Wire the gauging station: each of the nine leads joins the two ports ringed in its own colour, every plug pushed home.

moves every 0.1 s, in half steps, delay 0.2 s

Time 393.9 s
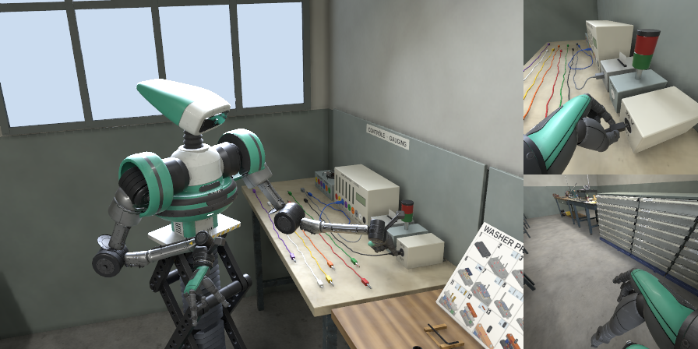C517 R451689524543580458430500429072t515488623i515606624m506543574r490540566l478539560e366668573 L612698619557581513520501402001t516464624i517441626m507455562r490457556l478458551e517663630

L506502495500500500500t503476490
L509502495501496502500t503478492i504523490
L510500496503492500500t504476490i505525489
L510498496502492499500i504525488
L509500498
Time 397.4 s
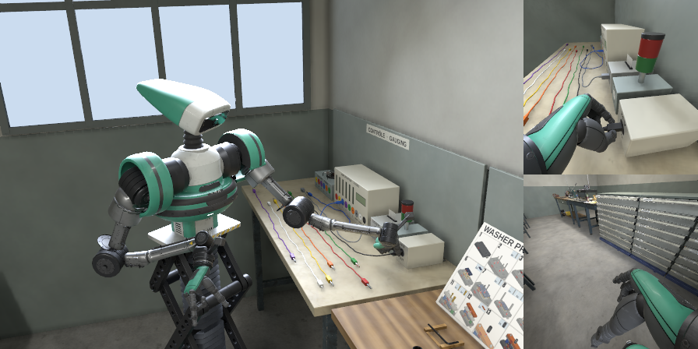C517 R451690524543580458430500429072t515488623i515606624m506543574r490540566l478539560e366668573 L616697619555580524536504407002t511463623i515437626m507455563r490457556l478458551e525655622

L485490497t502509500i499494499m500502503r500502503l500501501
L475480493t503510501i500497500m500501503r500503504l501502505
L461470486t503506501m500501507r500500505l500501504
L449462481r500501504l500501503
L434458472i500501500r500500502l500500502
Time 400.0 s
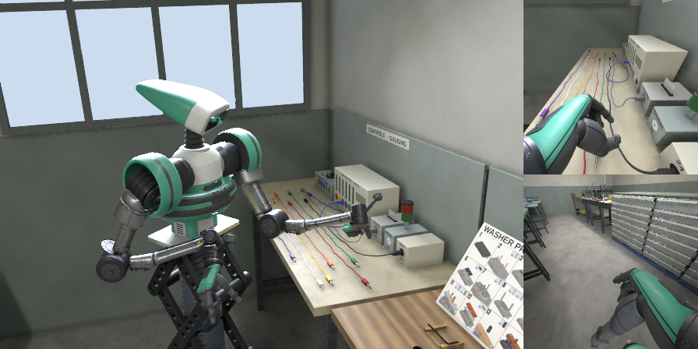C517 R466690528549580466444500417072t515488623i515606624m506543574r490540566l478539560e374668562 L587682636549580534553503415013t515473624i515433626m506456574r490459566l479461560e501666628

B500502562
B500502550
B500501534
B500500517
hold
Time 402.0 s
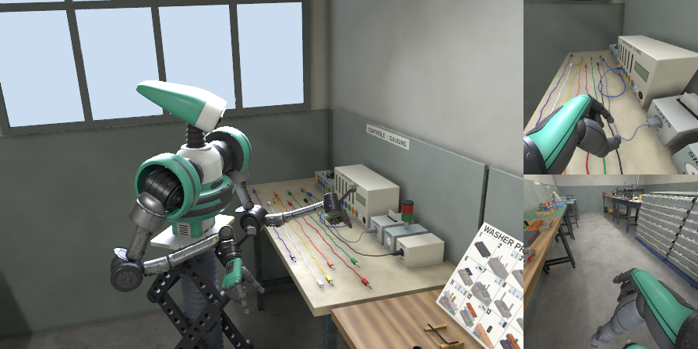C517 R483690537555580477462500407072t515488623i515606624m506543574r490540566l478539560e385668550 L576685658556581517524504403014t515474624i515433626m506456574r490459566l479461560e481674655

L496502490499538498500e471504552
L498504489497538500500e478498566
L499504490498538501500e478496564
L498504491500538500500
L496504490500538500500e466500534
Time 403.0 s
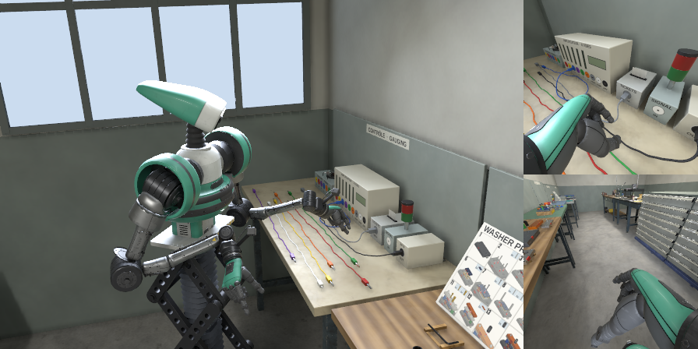C517 R483689537555580477462500407072t515488623i515606624m506543574r490540566l478539560e385667550 L575688651553581477457503410014t515474624i515433626m506456574r490459566l479461560e466674678

L499504490500538500500e488482553
L501506489500540500500e492478555
L501506489499540498500e496476554
L501506489497538500500
L501506489498538501500
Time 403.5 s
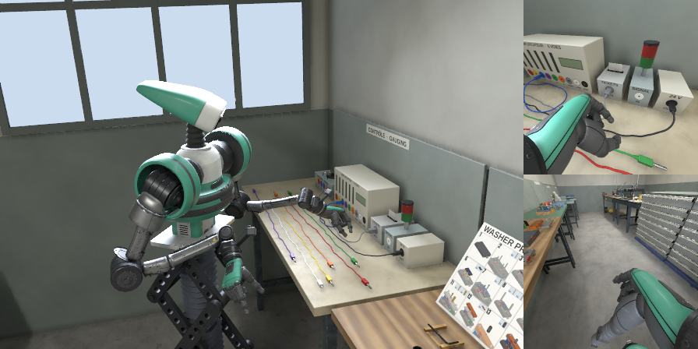C517 R483689537555580477462500407072t515488623i515606624m506543574r490540566l478539560e385667550 L574689647543582462431502427014t515474624i515433626m506456574r490459566l479461560e464670688

L501506489500538500500
L501506489500538500500
L501508489500538500500
L502508487500538500500e526458552
L503512485498538501500e533454548
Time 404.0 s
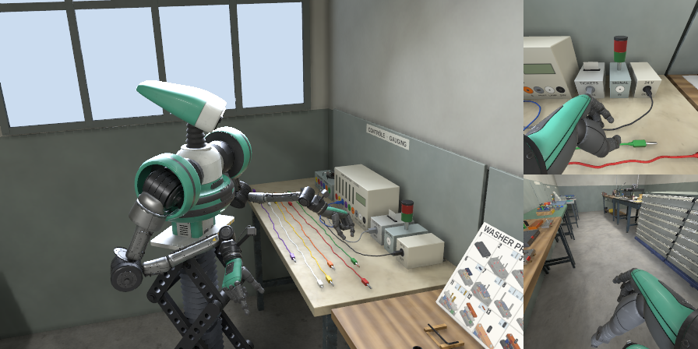C517 R483689537555580477462500407072t515488623i515606624m506543574r490540566l478539560e385668550 L573692644525582448409501458014t515474624i515433626m506456574r490459566l479461560e466661703

L501516480498536501500e536458538
L501526473499528498500
L501538470500518500500
L500536476
L501528483
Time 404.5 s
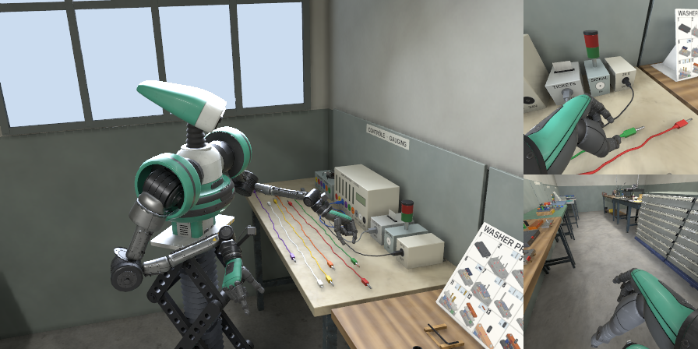C517 R483689537555580477462500407072t515488623i515606624m506543574r490540566l478539560e385668550 L573697638511582443402501483014t515474624i515433626m506456574r490459566l479461560e473654710

L499518493
hold
hold
hold
L505508488500496500500
L510516478500492500500
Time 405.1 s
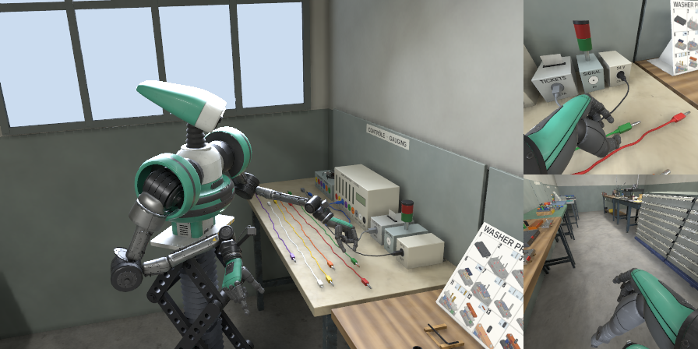C517 R483689537555580477462500407072t515488623i515606624m506543574r490540566l478539560e385668550 L573702636509582443401501484014t515474624i515433626m506456574r490459566l479461560e474656708

L512526474498490501500
L512530474500490500500
L507528478500494500500
L504518486
L500510494
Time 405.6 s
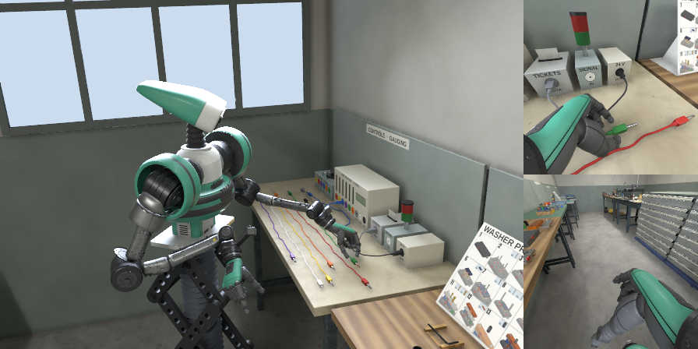C517 R483690537555580477462500407072t515488623i515606624m506543574r490540566l478539560e385668550 L576707630513582444402500478014t515474624i515433626m506456574r490459566l479461560e474663699

hold
hold
hold
Lt500495500i500506500
hold
Li500506500
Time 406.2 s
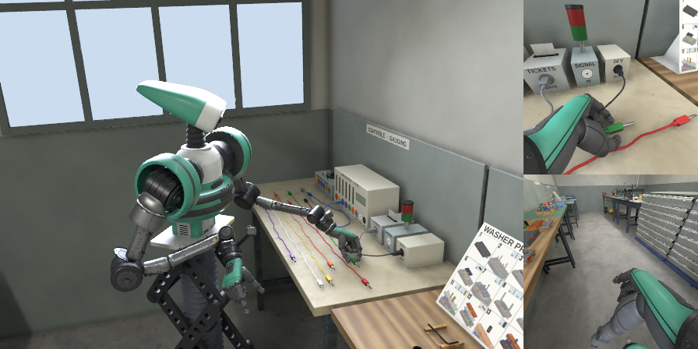C517 R483689537555580477462500407072t515488623i515606624m506543574r490540566l478539560e385668550 L576709629513581444403500478013t515473624i515434626m506456574r490459566l479461560e474664698

Lt500496500i501506500
Li501506500
Lt500496500i501506500
Lt501496499i501506498
Lt501486495i502515493m500500498r500500498l500500498
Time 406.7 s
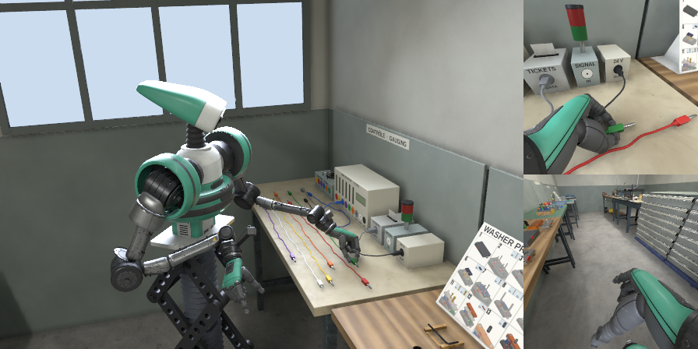C517 R483689537555580477462500407072t515488623i515606624m506543574r490540566l478539560e385668550 L576709629513581444403500478004t515468625i516442626m506456574r490459566l479461560e474664698

Lt502477491i504523489m500500497r500500497
Lt503475490i505523489m500500497l501500497
Lt503475490i504523489m500500497r500500497
Lm500500497r500500497l501499497
Lm500500497r500500497
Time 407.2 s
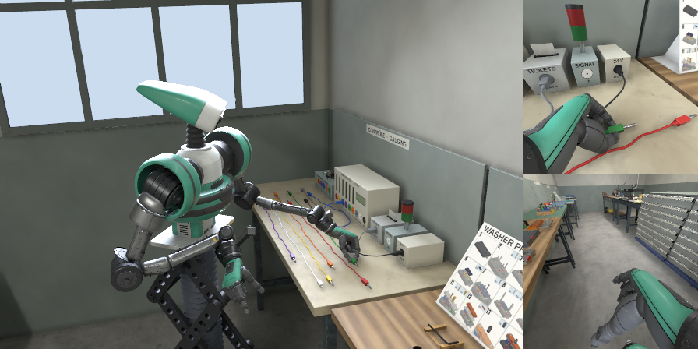C517 R483689537555580477462500407072t515488623i515606624m506543574r490540566l478539560e385668550 L576709629513581444403500478002t515467624i516444625m506456571r490460563l479461557e474664698

Li503524489m500500497r500500497l500500498
Lt505476491m500500497r500500497l500500498
L500496500
L500482500m500500497r499499498l500499498
L500464500500498500500
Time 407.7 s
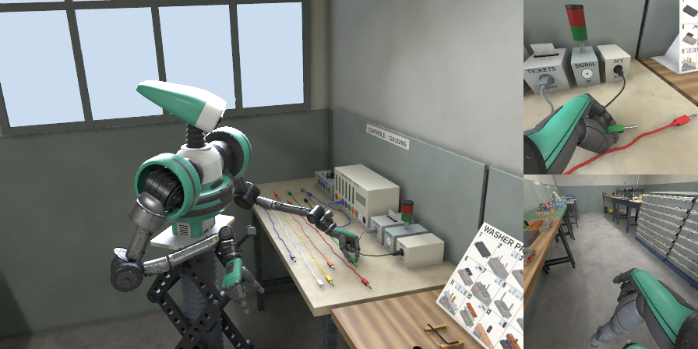C517 R483689537555580477462500407072t515488623i515606624m506543574r490540566l478539560e385668550 L576709629513581444403500478001t514466624i517444625m506456566r491460558l479460553e474664698

L500440506500494500500
L497426515500486500500m500499498r500499499l500499499
L494436542500476500500
L489460570500466500500
L488478587500462500500r500499499l500499499
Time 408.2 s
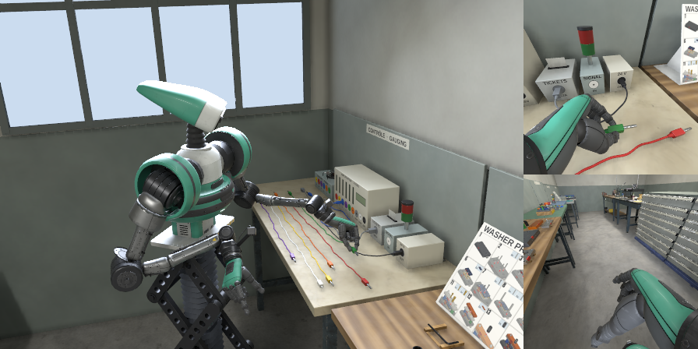C517 R483690537555580477462500407072t515488623i515606624m506543574r490540566l478539560e385668550 L576695633519581445405501468002t514466624i517444625m507455563r490458557l478459551e472663699

L488488590500460500500e450502503
L489492591500460500500
L489492591500462500500
L488494593500462500500
L488494590501460502500
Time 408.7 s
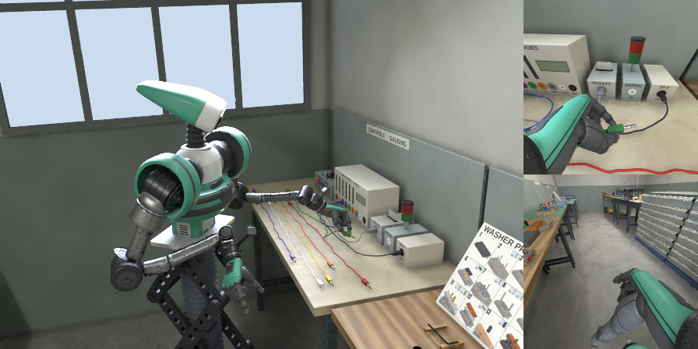C517 R483689537555580477462500407072t515488623i515606624m506543574r490540566l478539560e385668550 L574691654535581453420500440002t515466624i517444625m507455562r490457556l478458551e462664700

L488494590501460502500
L489492589502460499500t506476490e480506489
L489492589502460499500
L489492589500462500500
L491492590500462500500
